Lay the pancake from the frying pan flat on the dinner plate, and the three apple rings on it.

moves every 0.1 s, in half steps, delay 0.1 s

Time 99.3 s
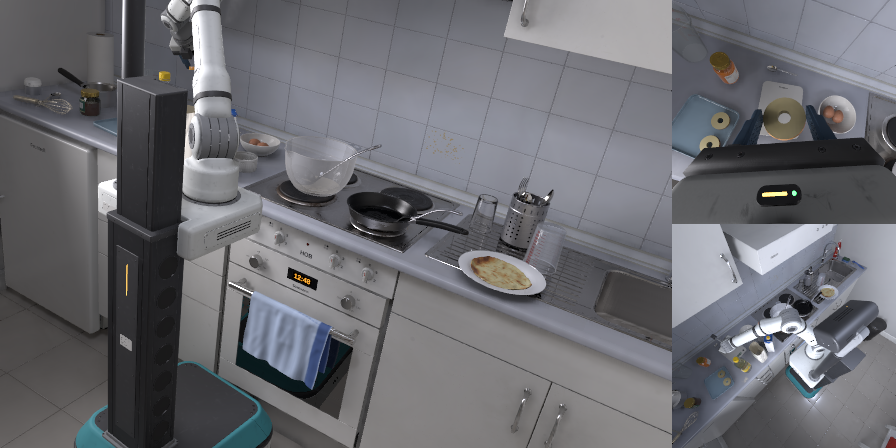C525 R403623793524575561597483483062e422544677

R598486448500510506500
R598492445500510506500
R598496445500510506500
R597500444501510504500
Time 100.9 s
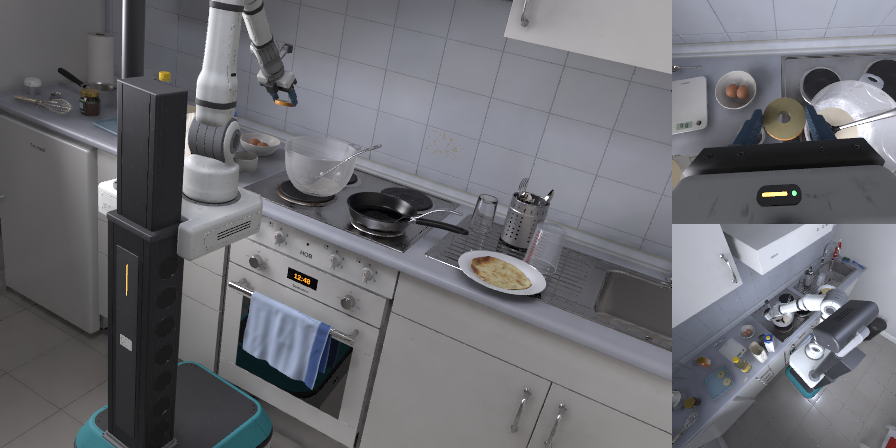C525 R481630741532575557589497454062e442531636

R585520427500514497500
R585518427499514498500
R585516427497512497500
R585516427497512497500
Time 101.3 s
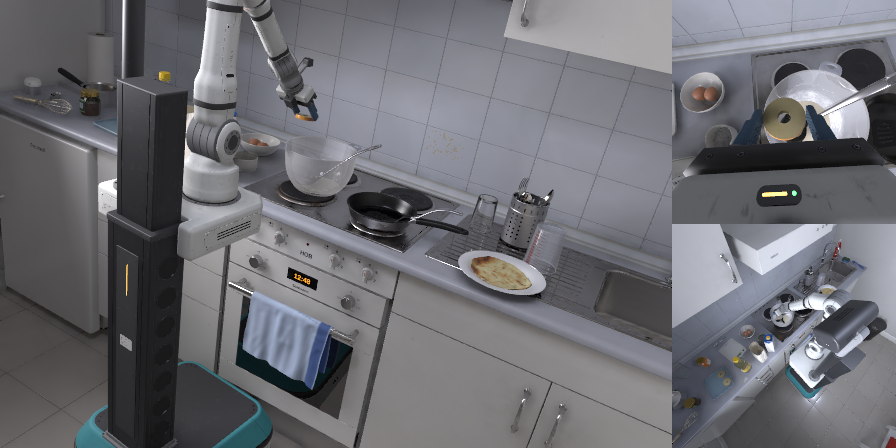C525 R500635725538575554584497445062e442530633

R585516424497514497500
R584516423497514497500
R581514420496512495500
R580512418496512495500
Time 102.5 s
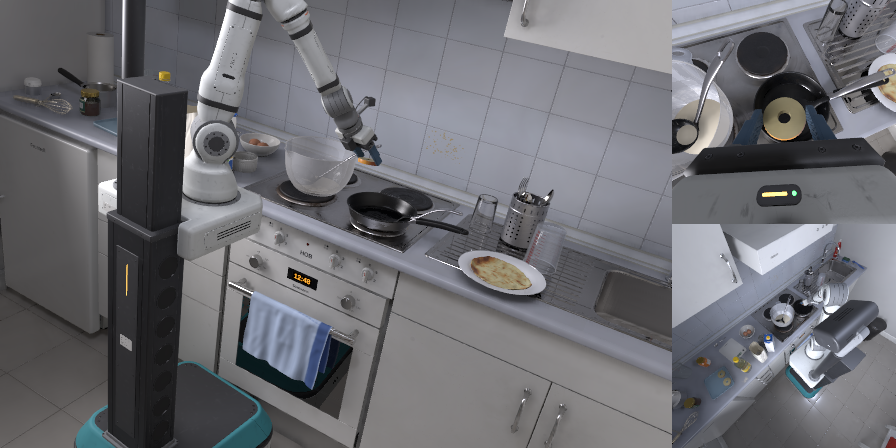C525 R552646670555575537566489426062e460532635

R570514409499510498500
R568514410499510498500
R568516410499510498500
R569518412500510497500
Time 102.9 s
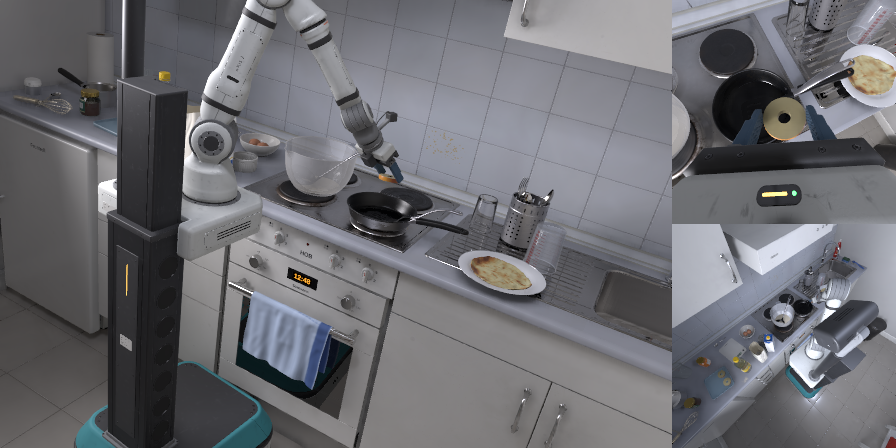C525 R567649650557575533560488421062e472535631

R572518415500510497500
R576520417500510497500
R576522419503508497500
R580524424503508497500
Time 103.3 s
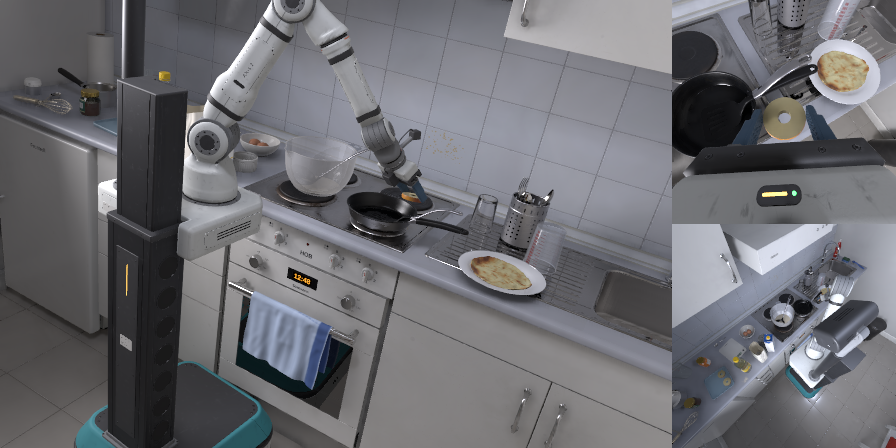C525 R583654632560574530555489417062e486541624

R583526431505508496500
R587530439505506496500
R591532446507506496500
R596536455507506496500
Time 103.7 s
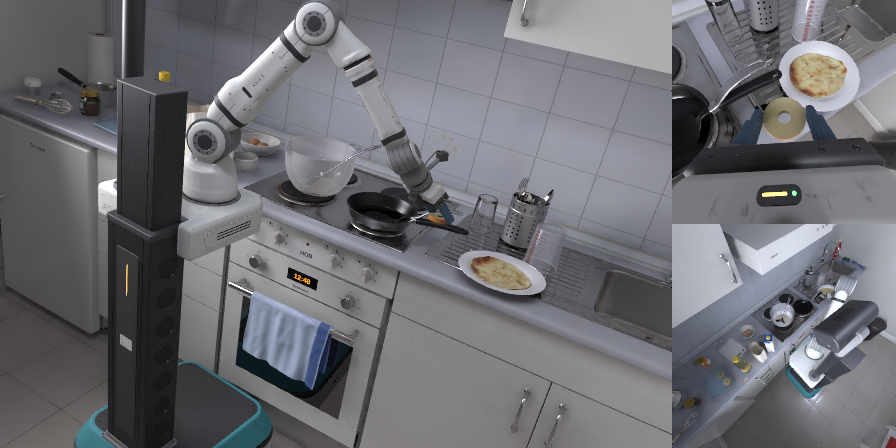C525 R599660619563572530551490415062e497549618

R598542466509506495500
R598548482509504495500
R597552493510502497500
R589556508510502497500
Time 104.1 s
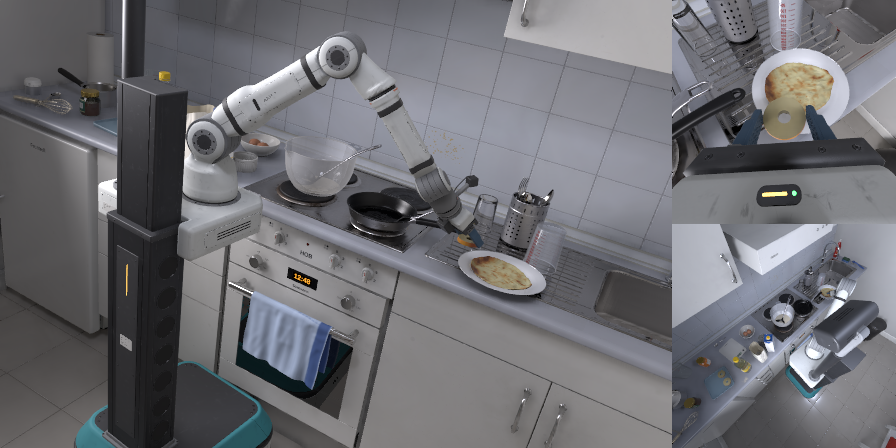C525 R620669613565568533549495413062e513564611

R577558519509502495500
R554552520507502496500
R531542515
R513524510503500497500
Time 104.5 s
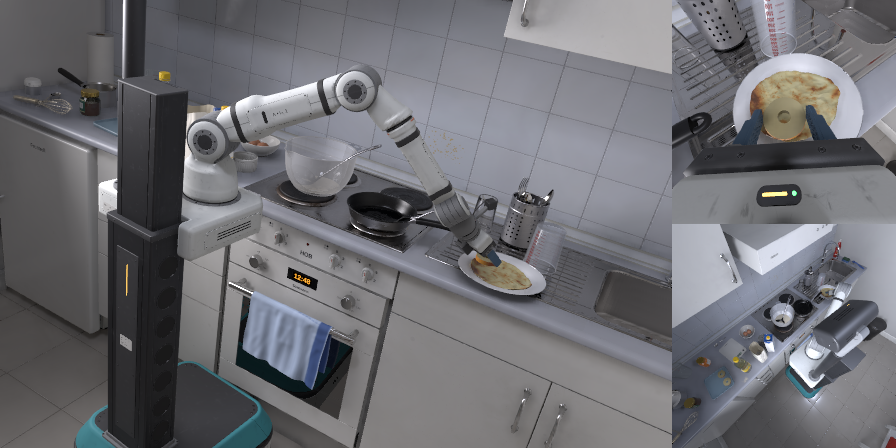C525 R634681615567565536548500412062e526581610

hold
hold
hold
hold
hold
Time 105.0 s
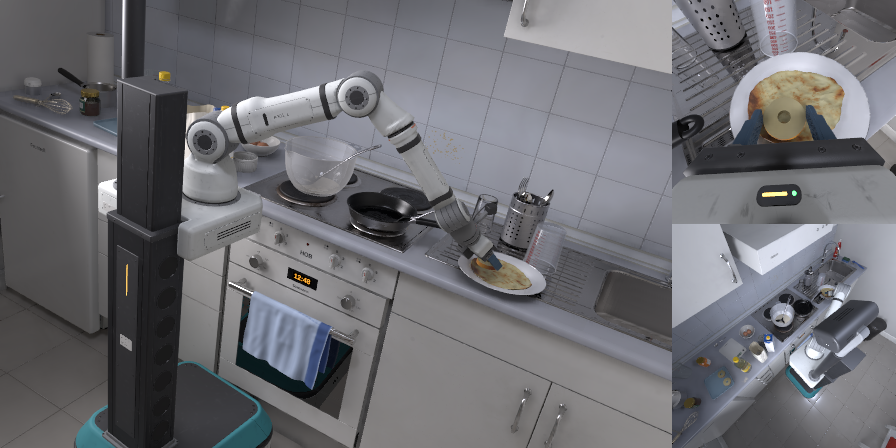C525 R635683616567564537548500412062e527584610

R503512500500510500500
R507524499500518500500
R506530500500514500500
R504528499498508501515
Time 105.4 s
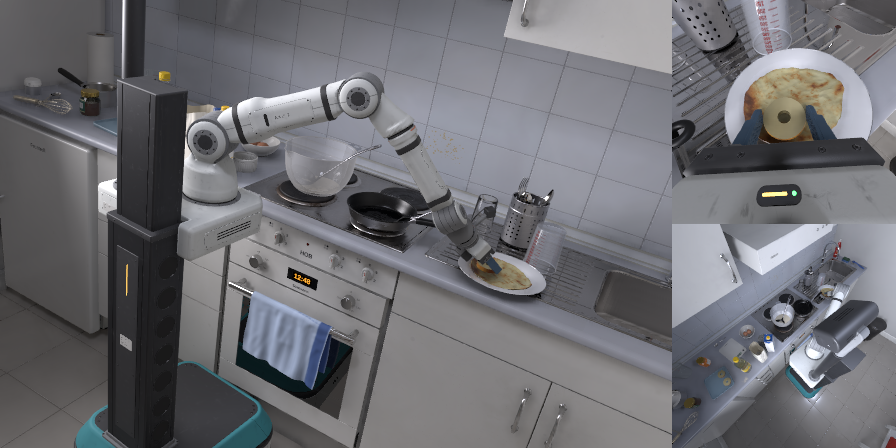C525 R636687616570564531541500409062e528585612

R500518497
R500506500
hold
hold
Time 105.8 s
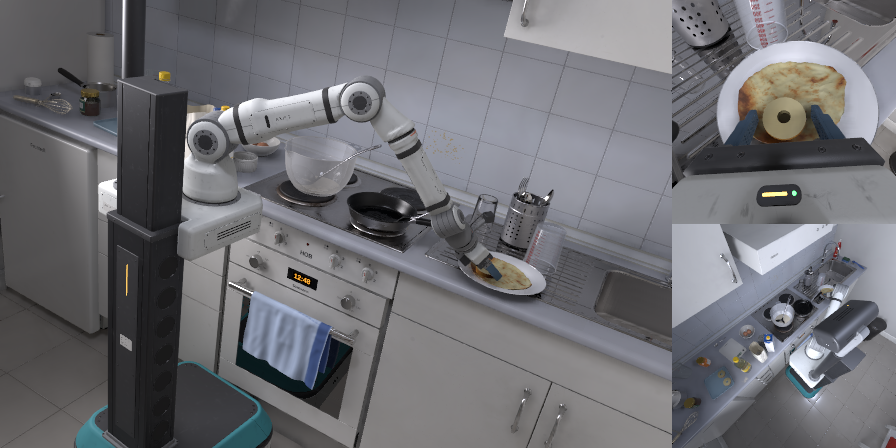C525 R636690616570565529539500408077e529588612

hold
R488470495
R474438488500502500500
R462418477498506501500
R454416468498510504500
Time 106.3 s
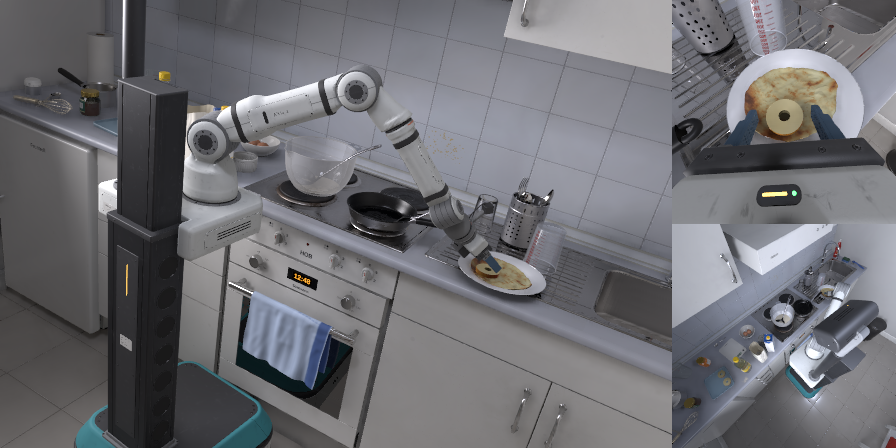C525 R631679613571565528537500407077e524577612

R439420465497514508500
R424426470495518510500
R413432482495520510500
R410440496496520511500
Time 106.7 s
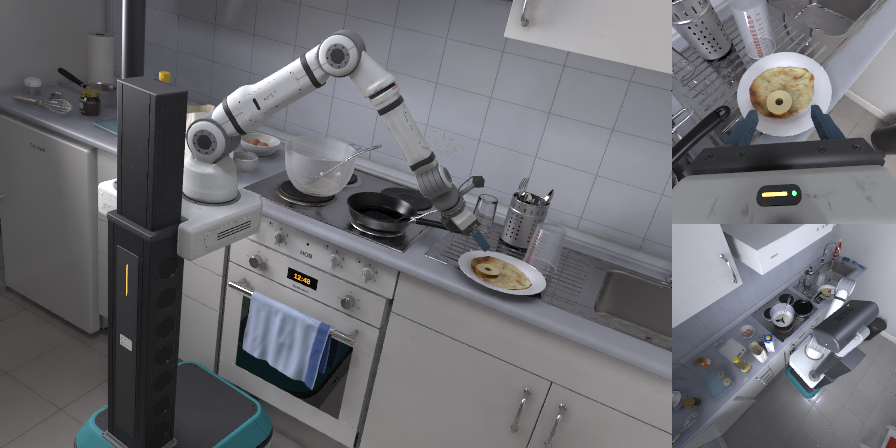C525 R616663607570569517525499403077e509559614

R407446514493520511500
R405450531493518511500
R410458548497516508500
R413464558495514507500
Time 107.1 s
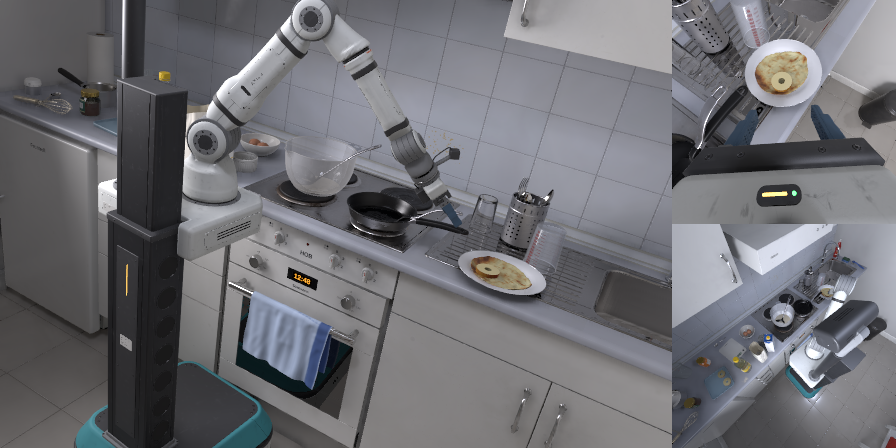C525 R596651613567574505511496401077e491544622

R417472569495510507500
R420476576495508504500
R424482581497506503500
R428486585497504503500
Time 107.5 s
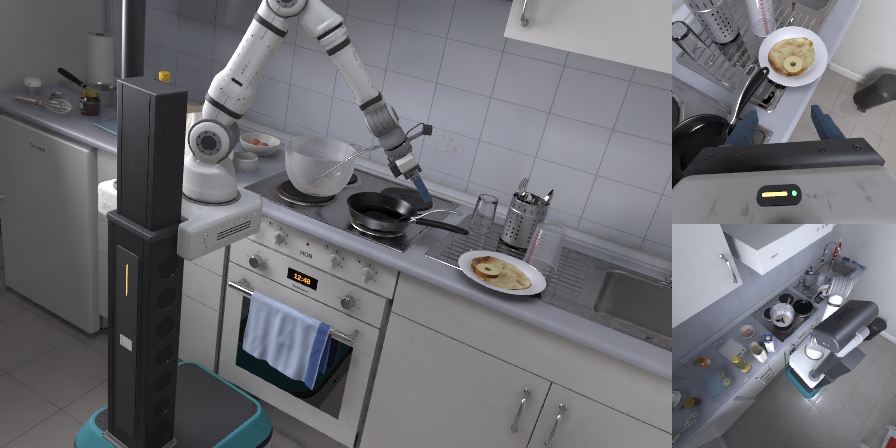C525 R581646626565576498505494400077e478537629

R429488587498504501500
R431488588
R432488587500500500500
R432490587499498498500
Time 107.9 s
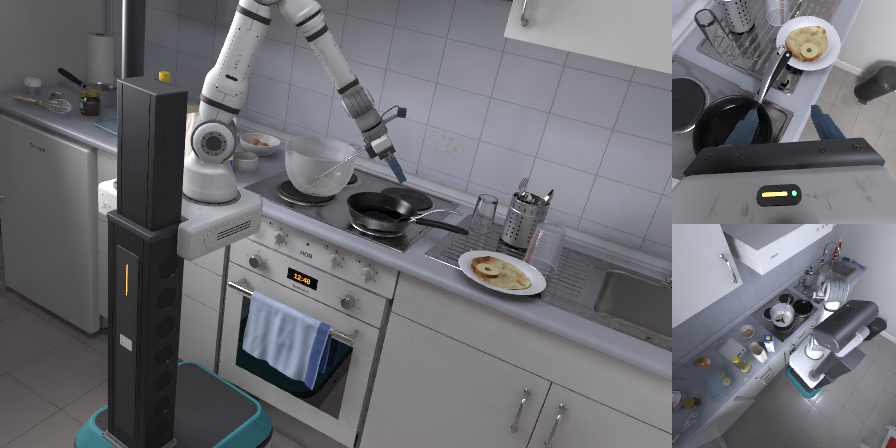C525 R564642647565576496502493400077e461532635

R429490587499496498500
R429490587499496498500
R428490585500496500500
R427490584502494499500
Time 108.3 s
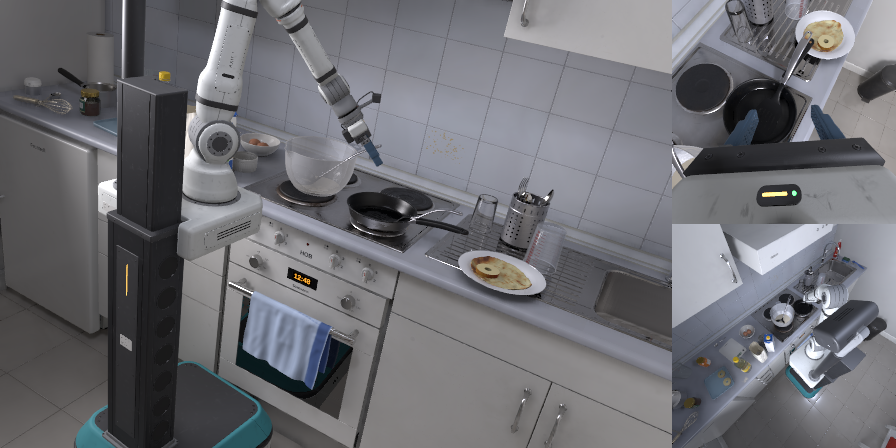C525 R550640663566575496504491400077e453531636

R424488581500492497500
R421486580502492496500
R420486579502492496500
R422486578502492496500
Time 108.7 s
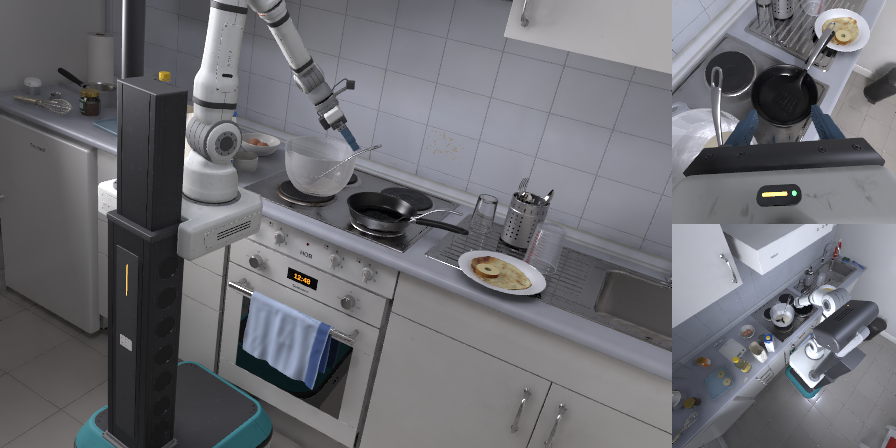C525 R531636683569573500509492401077e444530634

R419486577503490497500
R417484576503490497500
R416482574503488497500
R416480574503488497500
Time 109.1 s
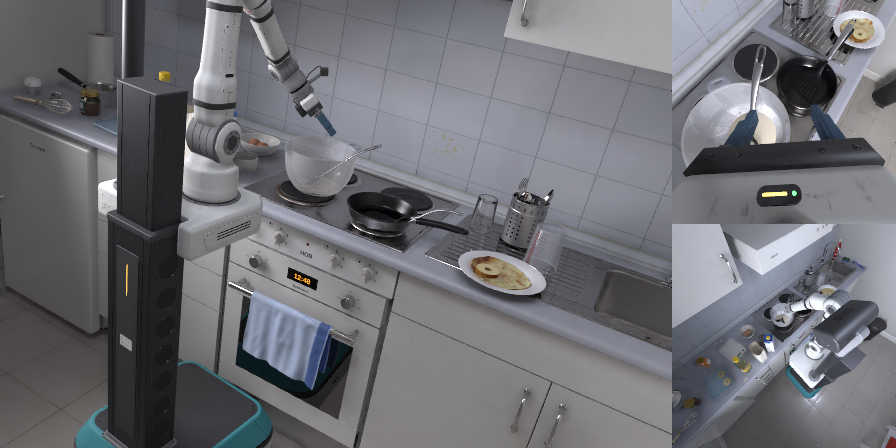C525 R515633697571571506515493401077e442530632

R415478573503488497500
R414478571503488497500
R414478571503488497500
R414476571503488497500
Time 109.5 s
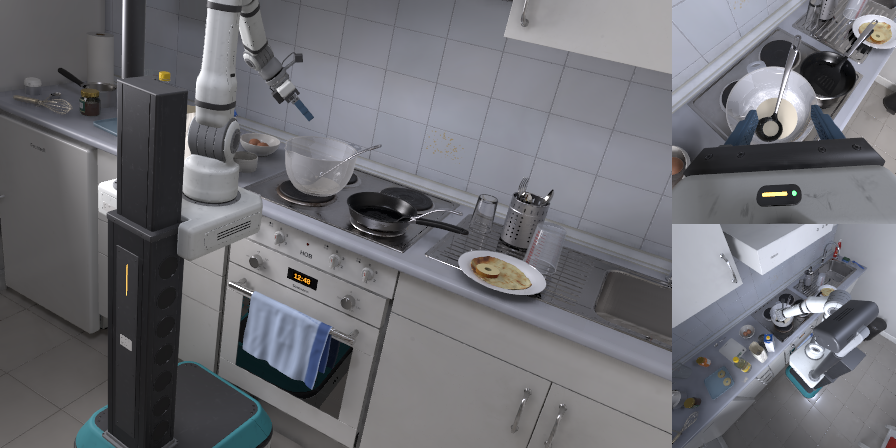C525 R497628712572568513523494403077e441530633

R412476570502488499500
R412474570502488499500
R412474570502488499500
R409476570504488499500
